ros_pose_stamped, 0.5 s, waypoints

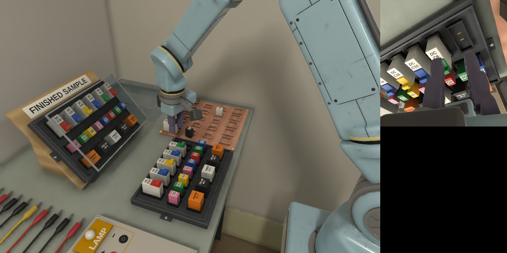R 517 -168 949, 0 0 -100, -27 -96 0, 22. Base. Camera 265 350 1351, 30 -77 -57, -93 -37 1
pose: {position: {x: 0.5167, y: -0.1685, z: 0.9489}, orientation: {x: -0.990, y: 0.138, z: 0.001, w: 0.002}}
gripper: {position: 0.0218}
base: {forward: 0.0000, left: 0.0000, turn_left: 0.000}

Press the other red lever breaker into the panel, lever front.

pose: {position: {x: 0.5665, y: -0.2360, z: 0.9424}, orientation: {x: -0.876, y: 0.483, z: 0.001, w: 0.002}}
gripper: {position: 0.0322}
